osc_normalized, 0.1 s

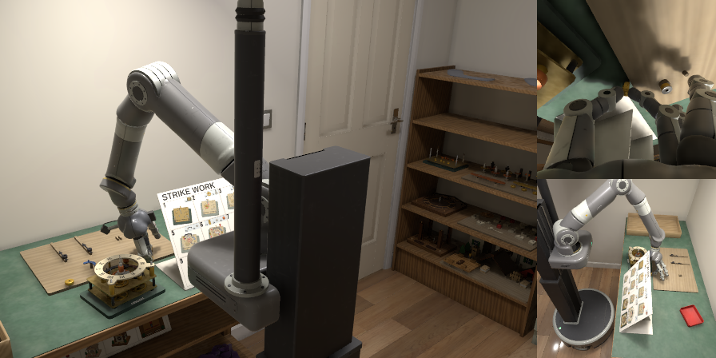R 586 52 42, 1 -30 -96, 87 -46 15, 5, tips 0 -17 175, 30 106 171, 0 12 177, -30 97 175. Base. Camera -746 699 842, 71 -61 -35, -65 -76 3

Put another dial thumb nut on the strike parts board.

[0.007, 0.000, 0.020, 0.000, 0.000, 0.000, 1.00, 0.000, 0.000, 0.000, 0.000, 0.000, 0.000, 0.000, 0.000, 0.000, 0.000, 0.000, 0.000, 0.000, 0.000, 0.000]
